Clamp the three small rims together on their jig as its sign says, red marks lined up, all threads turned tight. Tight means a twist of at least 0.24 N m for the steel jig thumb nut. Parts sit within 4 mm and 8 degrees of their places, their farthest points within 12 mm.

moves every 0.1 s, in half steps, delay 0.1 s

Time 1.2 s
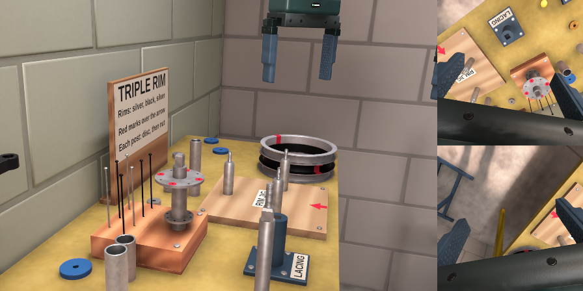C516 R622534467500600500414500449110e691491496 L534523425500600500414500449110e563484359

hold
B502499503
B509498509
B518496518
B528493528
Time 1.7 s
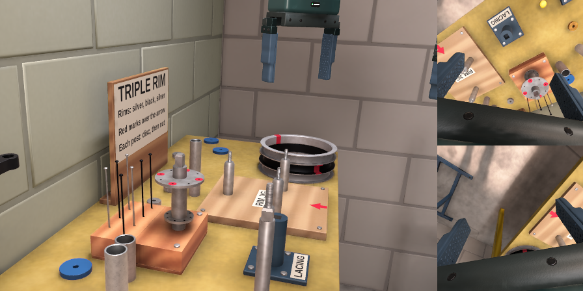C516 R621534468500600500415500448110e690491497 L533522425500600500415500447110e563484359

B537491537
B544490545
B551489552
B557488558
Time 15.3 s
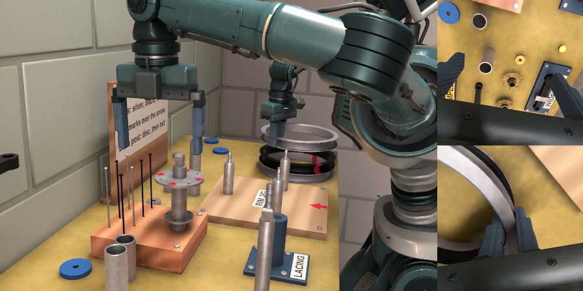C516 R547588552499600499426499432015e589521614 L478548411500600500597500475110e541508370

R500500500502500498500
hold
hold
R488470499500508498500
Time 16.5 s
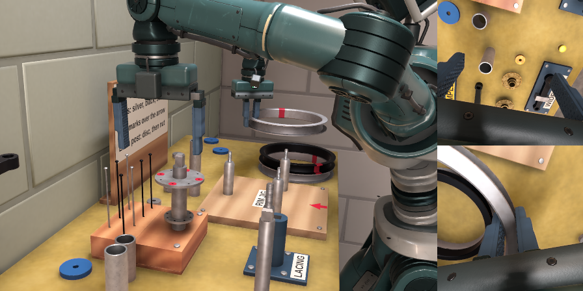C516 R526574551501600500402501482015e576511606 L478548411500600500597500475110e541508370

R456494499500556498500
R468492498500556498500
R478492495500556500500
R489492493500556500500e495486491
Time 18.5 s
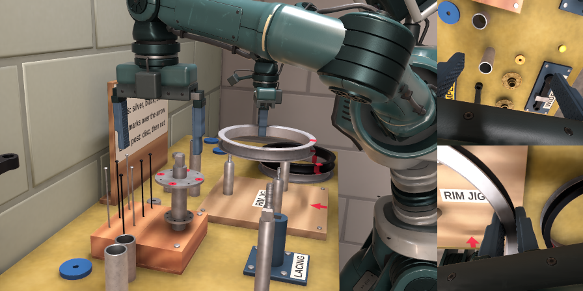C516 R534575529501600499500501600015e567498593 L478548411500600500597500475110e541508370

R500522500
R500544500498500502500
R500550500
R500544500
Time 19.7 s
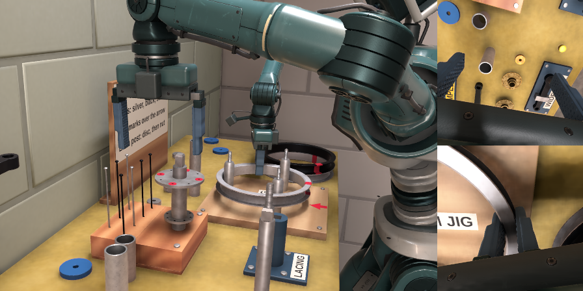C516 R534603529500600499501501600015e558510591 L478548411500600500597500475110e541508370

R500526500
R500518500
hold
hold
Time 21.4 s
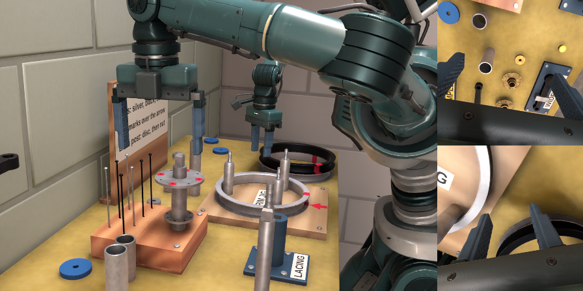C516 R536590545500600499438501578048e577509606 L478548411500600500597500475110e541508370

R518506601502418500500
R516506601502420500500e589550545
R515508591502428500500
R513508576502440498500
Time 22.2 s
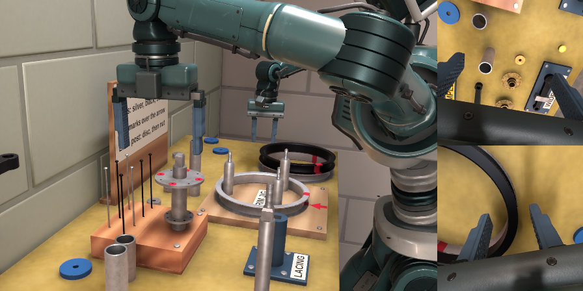C516 R540592574500600500400500510048e600520617 L478548411500600500597500475110e541508370

R500518500
R500538500
R498548500e488524500
R498548500e488524500 Le502492502
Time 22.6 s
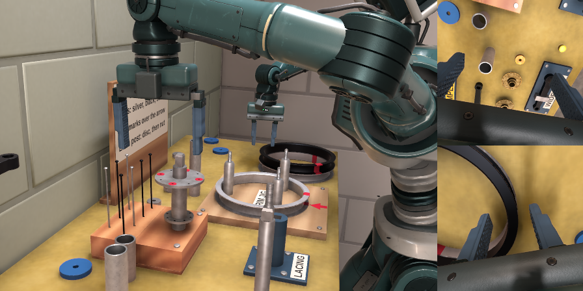C516 R540596574500600500400500510048e599521617 L478548411500600500597500475110e541508370

R498544500
R500538502
R500522500
R500508500
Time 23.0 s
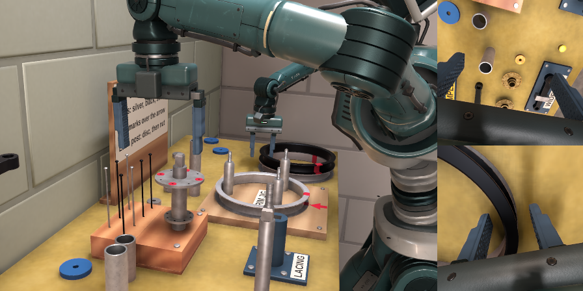C516 R540606574500600500400500510048e597526617 L478548411500600500597500475110e541507370

hold
hold
R500498500502500500460
R500498500502500500460
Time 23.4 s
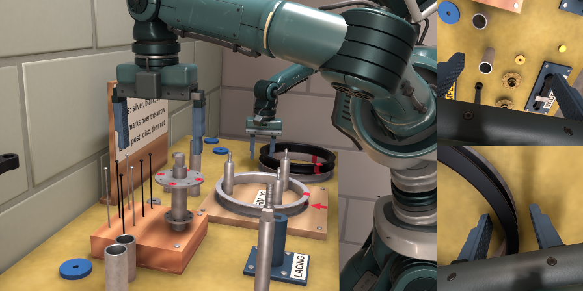C516 R540606574500600500400500510042e597526617 L478548411500600500597500475110e541507370

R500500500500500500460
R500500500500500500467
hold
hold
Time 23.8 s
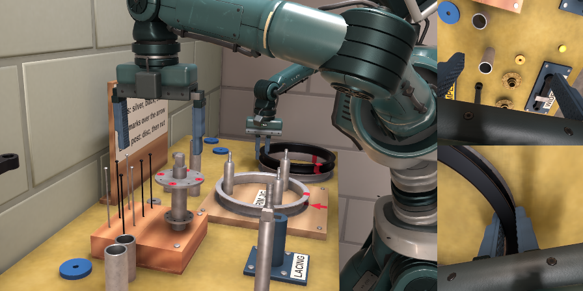C516 R540606574500600500400500510015e597526617 L478548411500600500597500475110e541507370

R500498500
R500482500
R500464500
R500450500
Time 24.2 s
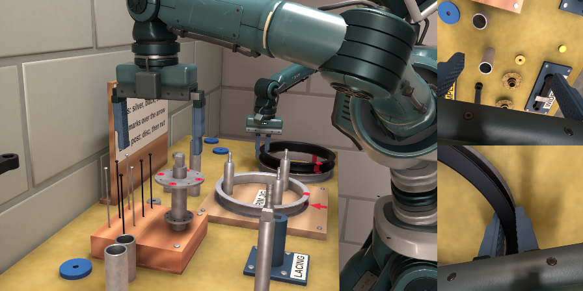C516 R540603574499600501400499510016e598525617 L478548411500600500597500475110e541507370

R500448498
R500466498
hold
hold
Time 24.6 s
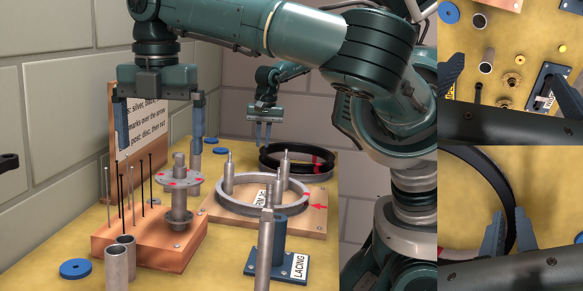C516 R540596574500600500400500510010e599523617 L478548410500600500597500475110e541507370

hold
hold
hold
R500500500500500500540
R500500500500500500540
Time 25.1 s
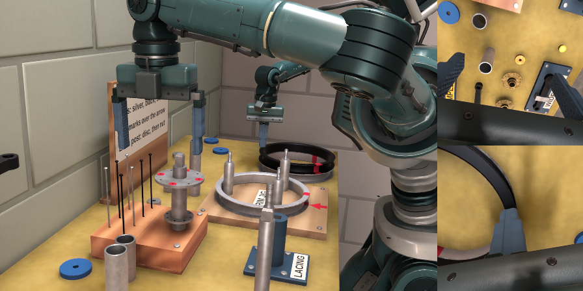C516 R540596574500600500400500510000e599523617 L478548410500600500597500475110e541507370

R500500500500500500540
R500500500500500500539
hold
hold
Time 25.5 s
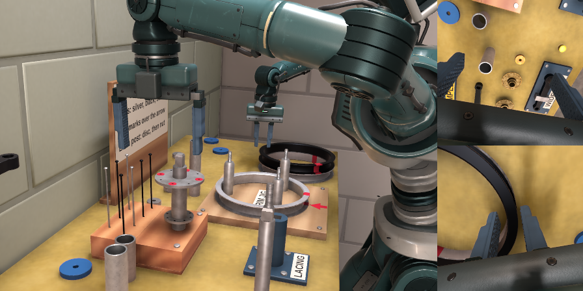C516 R540596574500600500400500510036e599523617 L478548410500600500597500475110e541507370

hold
hold
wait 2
R500498500
R500494500
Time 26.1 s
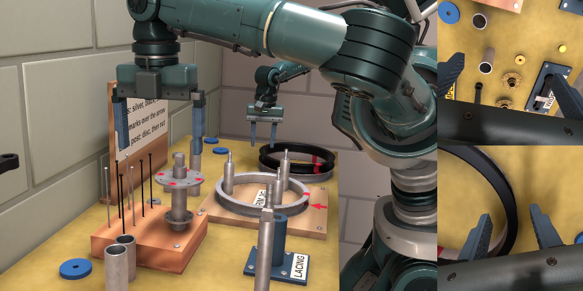C516 R540596574500600500400500510048e599523617 L478548410500600500597500475110e541507370

R500492502
R502494502498500500500
hold
R500500500
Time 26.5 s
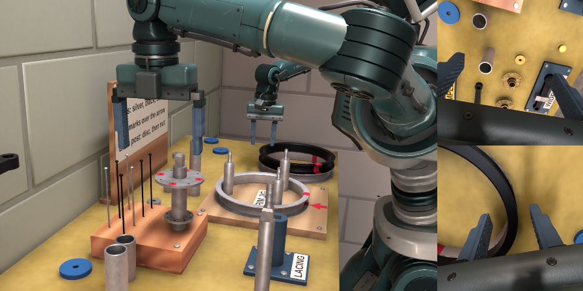C516 R540594574500600500400500510048e600523617 L478548410500600500597500475110e541507370

hold
R500504498
R500522500
R498544500
R498556500
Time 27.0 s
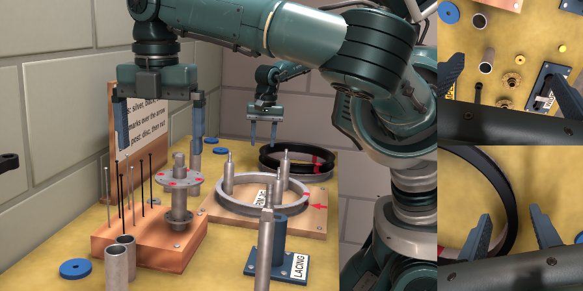C516 R540597574500600500400500510048e599524617 L478548410500600500597500475110e541507370

R498554500
R500534500
hold
hold
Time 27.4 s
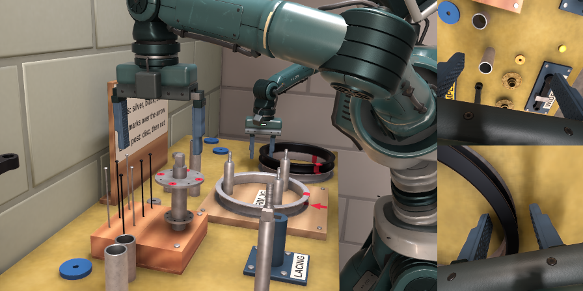C516 R540607574500600500400500510048e597527617 L478548411500600500597500475110e541507370

hold
R500500500502500500460
R500500500502500500460
R500500500500500500460
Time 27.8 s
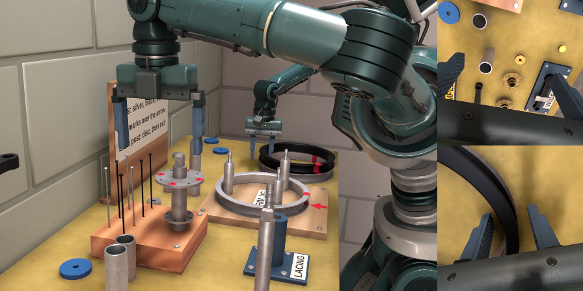C516 R540606574500600500400500510039e597527617 L478548411500600500597500475110e541507370

R500500500498500500465
hold
hold
R500498500
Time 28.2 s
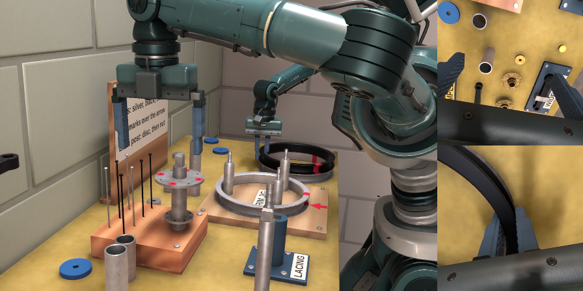C516 R540606574500600500400500510015e597527617 L478548411500600500597500475110e541507370

R500484500
R500466500
R500450498
R500446498
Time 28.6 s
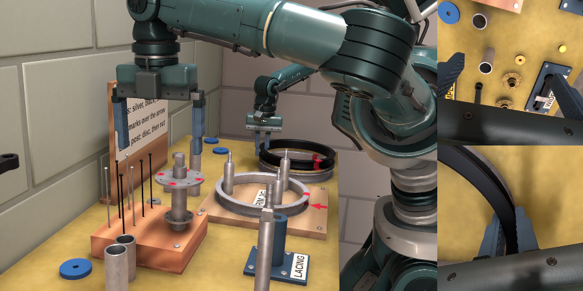C516 R540601574499600500400499510015e599525617 L478548411500600500597500475110e541507370

R500462500e504482499
hold
hold
hold
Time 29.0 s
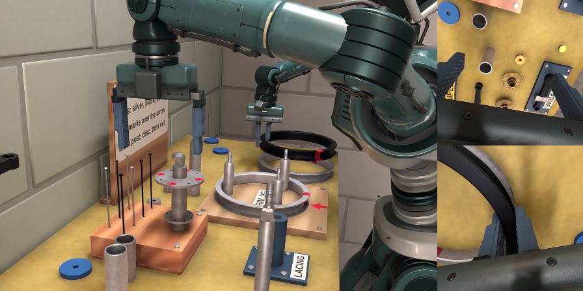C516 R540596574499600500400499510015e600523617 L478548411500600500597500475110e541507370

R498468488500492498500
R491436475500482498500
R479420455500474498500
R469422440500472498500
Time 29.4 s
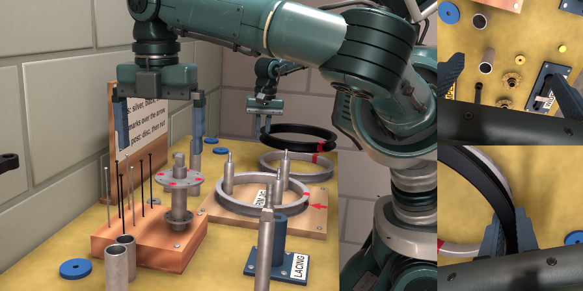C516 R538585569500600500400500499015e596519616 L478548411500600500597500475110e541507370

R457434426500472498500
R446452417500472498500e409454454
R440470412500474498500e404458444
R437480409500476498500
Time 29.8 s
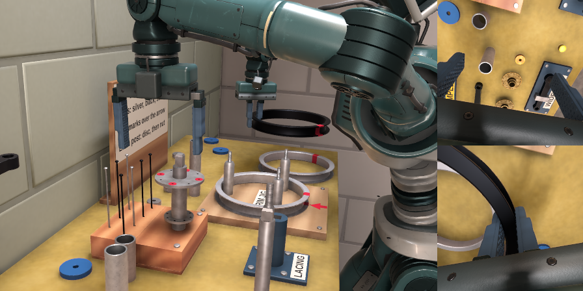C516 R529575554500600500402500480015e583512610 L478548411500600500597500475110e541507370

R441488406498476498500
R448490403498476500500
R456490400500476500500
R465490395500478500500e430486417
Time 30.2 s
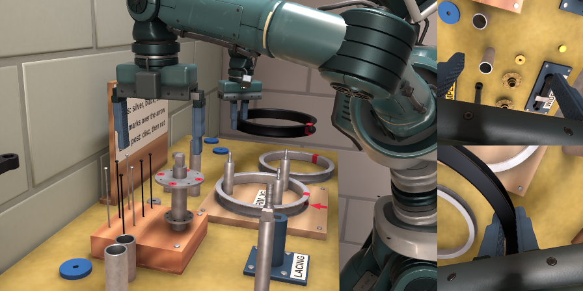C516 R516573531501600500408501461015e560508592 L478548411500600500597500475110e541507370

R473490392500476500500
R483488391500476500500
R494490390500476498500
R502492389500476498500
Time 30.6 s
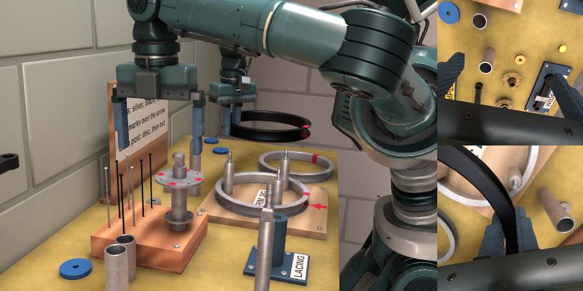C516 R512571508501600500416501446015e548506574 L478548411500600500597500475110e541507370

R508496390500476498500
R509502392500474498500
R511518411500474500500e477506423
R512528433500478500500
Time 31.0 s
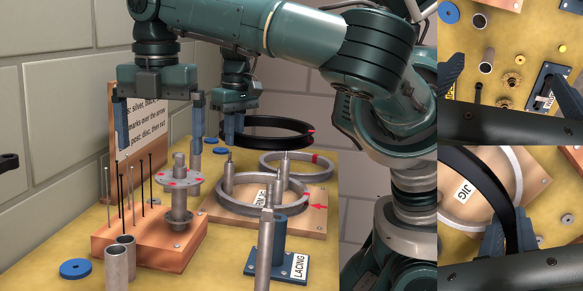C516 R513572486501600500428501431015e541507555 L478548410500600500597500475110e541507370

R508522465500488500500
hold
hold
R500498502502500498500
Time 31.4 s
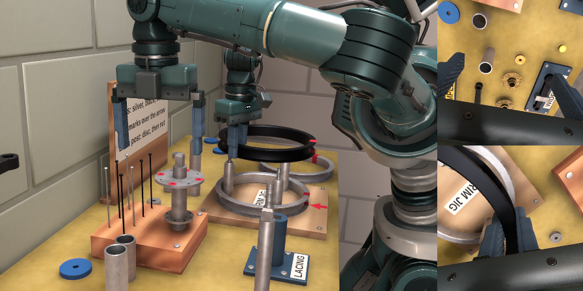C516 R514575481500600500431500427015e540508552 L478548411500600500597500475110e541507370

hold
hold
R502520502502500498500
R504542502
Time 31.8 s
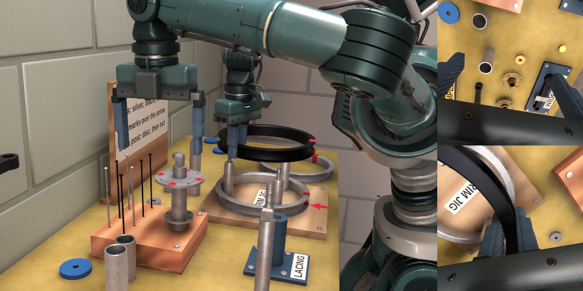C516 R514575481500600500431500427015e540508551 L478548410500600500597500475110e541507370

R504550502502498498500
R500544502
R500540500
R500544500
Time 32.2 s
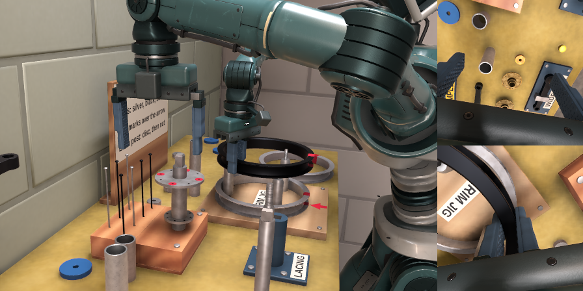C516 R515587481501600501432501427015e538514551 L478548410500600500597500475110e541507370

R502550500
R500554502
R500546502
R500536502
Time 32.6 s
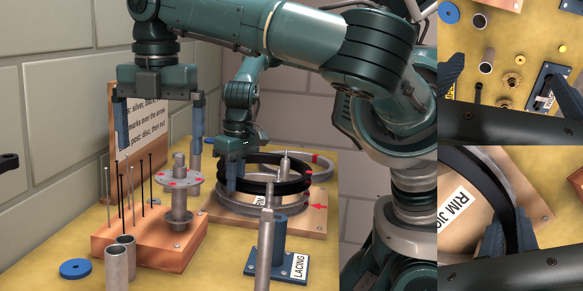C516 R515596482501600500432501426015e537519550 L478548410500600500597500475110e541507370

R502526500
R502518500
R502508500
hold
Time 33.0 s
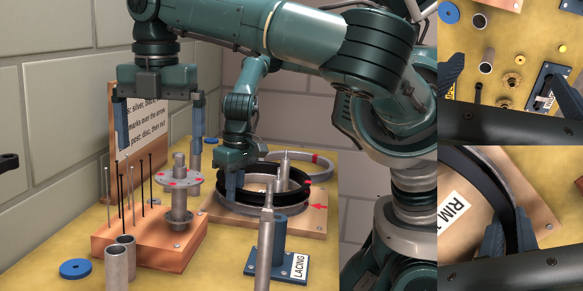C516 R515601482500600500432501427015e536522550 L478548411500600500597500475110e541507370

hold
R500502500500500500533
hold
hold
hold
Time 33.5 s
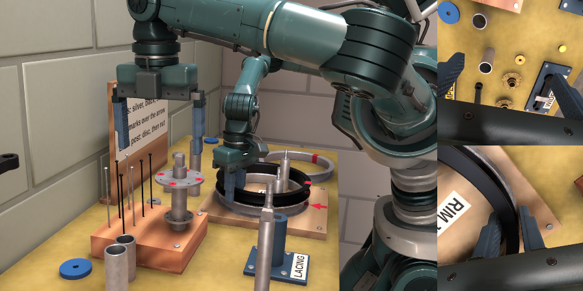C516 R515602482500600500432500427033e536522550 L478548411500600500597500475110e541507370

hold
hold
hold
hold
R500482500500502500500
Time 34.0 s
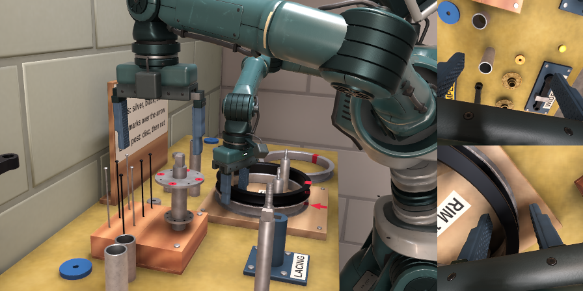C516 R515602482500600500432501427048e536522550 L478548410500600500597500475110e541507370

R500452500500506500500
R501422504500508500500
R503404508500510500500
R507400523500514500500e521438527
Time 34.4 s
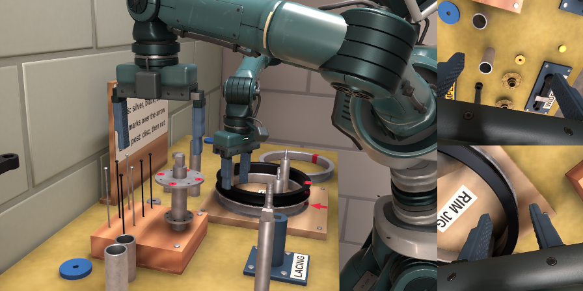C516 R515587482500600500428500430048e538515552 L478548410500600500597500475110e541507370

R515406542500516500500
R522426567500518500500
R527454588500518500500
R530484600500518498500
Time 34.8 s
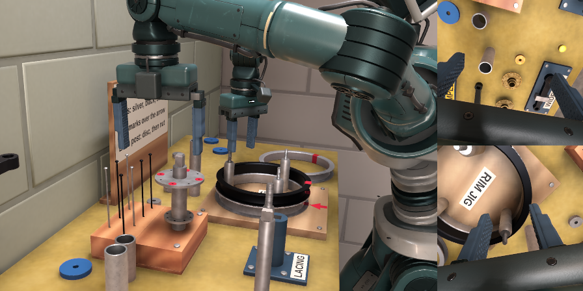C516 R519572495500600500420500440048e545504566 L478548410500600500597500475110e541507370

R531506605500518498500
R531518605500516500500e551502591
R532526603500516500500
R532528601502516500500
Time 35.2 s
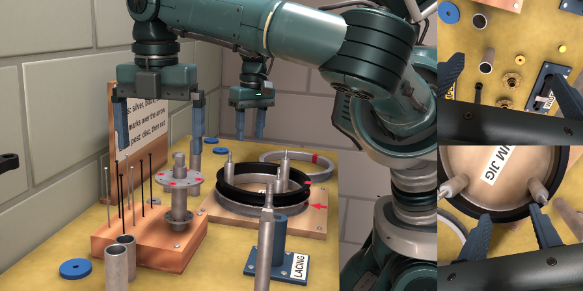C516 R525573515500600500414500449048e552505581 L478548411500600500597500475110e541507370

R530530600502514500500
R530530602500514500500
R532532603500514498500e580524572
R532534601500516498500e581524563
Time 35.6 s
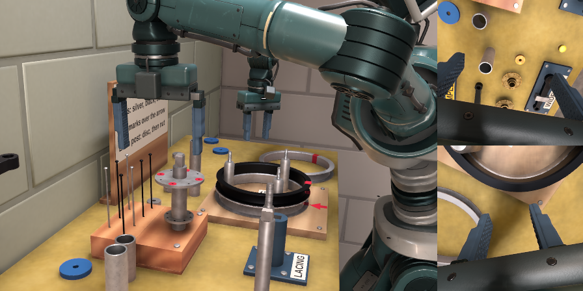C516 R532581539500600499408500460048e571511603 L478548411500600500597500475110e541507370

R530538598502516500500
R529548594502516500500
R527560588502516500500
R521566571500516500500
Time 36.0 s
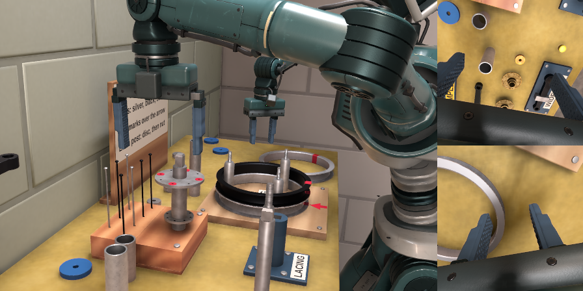C516 R538589557500600500405500470048e584516611 L478548411500600500597500475110e541507370

R514570546500514500500
R507556523502510500500
R503528508
hold
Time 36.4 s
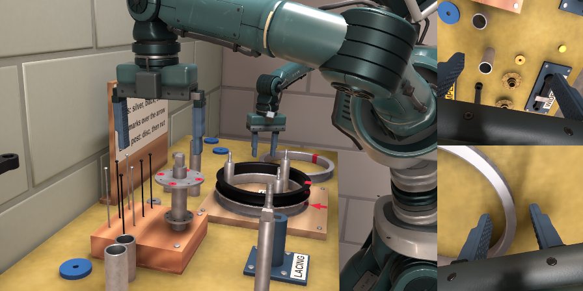C516 R540602566500600500402500478048e593524616 L478548410500600500597500475110e541507370

hold
hold
R500524500e490500497
R500548500
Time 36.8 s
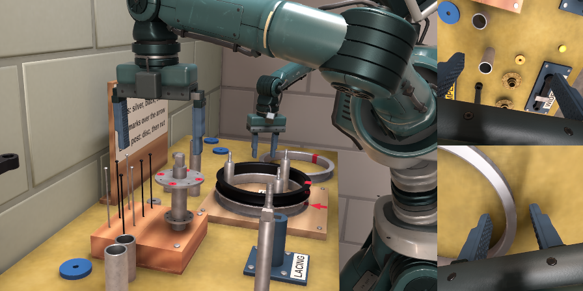C516 R540604566499600500402499478048e592524616 L478548410500600500597500475110e541507370

R502558500
R502550500
R500530500
hold
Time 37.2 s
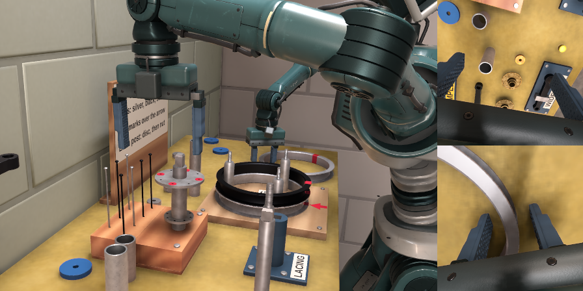C516 R541613566500600500402500478048e589528615 L478548411500600500597500475110e541507370

hold
hold
R500502500500500500460
R500502500500500500460
R498502500500500500460
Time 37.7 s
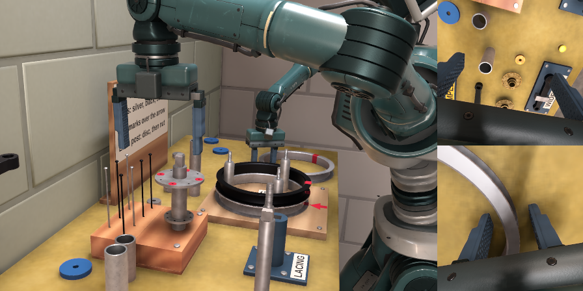C516 R541613566500600500402500478042e589528615 L478548410500600500597500475110e541507370

R498502500500500500467
hold
hold
hold
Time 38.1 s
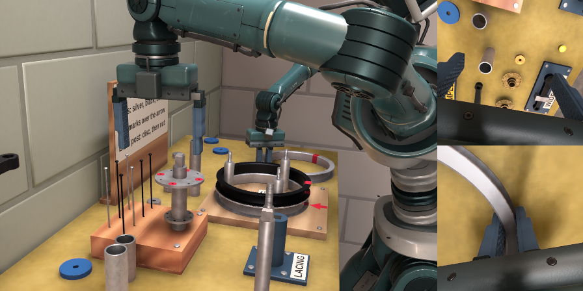C516 R541613566500600500402500478015e589528615 L478548410500600500597500475110e541507370

hold
R500492500
R500476500
R500458500
R500446500
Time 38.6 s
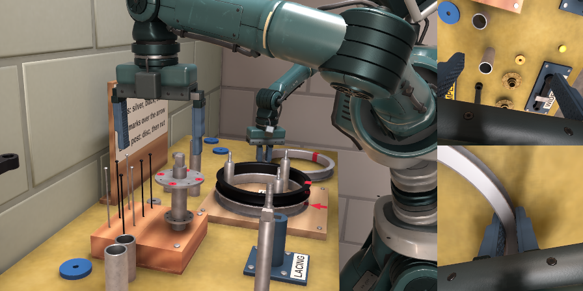C516 R541609566499600500402499478015e591526615 L478548411500600500597500475110e541507370

R500454498
R500476498
hold
hold
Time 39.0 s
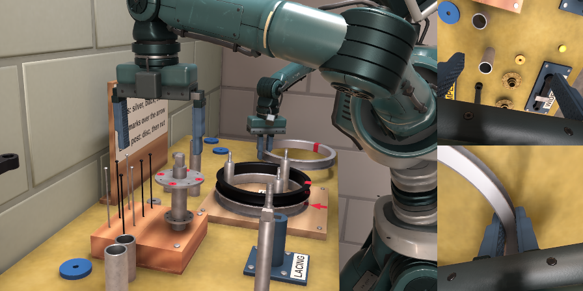C516 R541603565499600500402499478015e592525616 L478548411500600500597500475110e541507370

R500466500
R496432498500502498500e512472501
R487406492500506498500e501460494
R477402487500510498500e487458488
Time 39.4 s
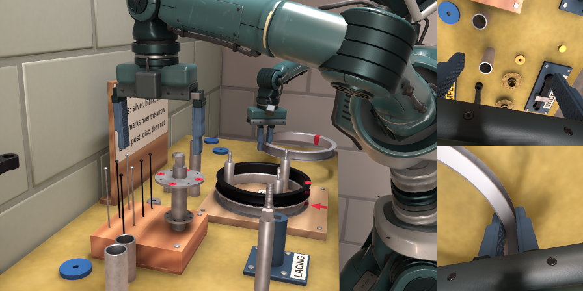C516 R539591565499600500402499480015e594520615 L478548411500600500597500475110e541507370

R460408479500518498500e468456482
R443426471500524498500e445456471
R430452463500530498500e430462463
R427476457500534500500e427472459
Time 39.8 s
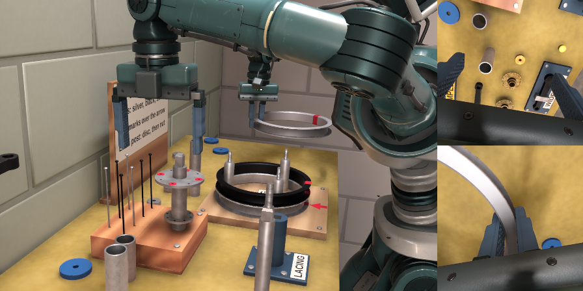C516 R528576559501600500400501498015e583511610 L478548411500600500597500475110e541507370

R432490451500536500500e427480455
R440496446500538500500e431484453
R453500442498540498500e439486454
R466500437498540498500
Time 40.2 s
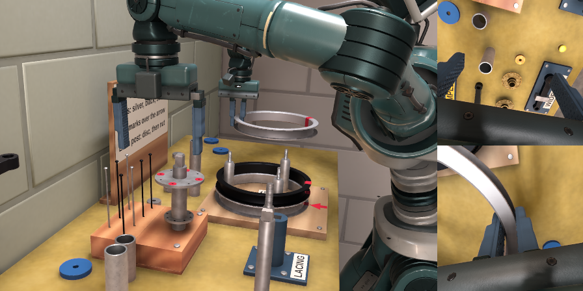C516 R516574550500600500403500523015e572508602 L478548411500600500597500475110e541507370

R478500433500542500500
R487498428500542500500
R497498425498542498500
R505498424498540498500
